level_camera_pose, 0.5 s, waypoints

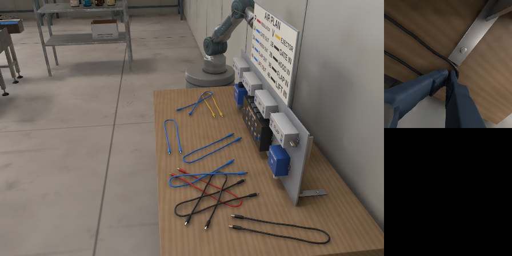R 429 850 1773, -1 99 11, -42 -10 90, 3. Base. Camera 1663, -1 50 87, 100 1 0
R607713693499599511458490590003 B500500500

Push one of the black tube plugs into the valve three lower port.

R606713712500599513458489590006
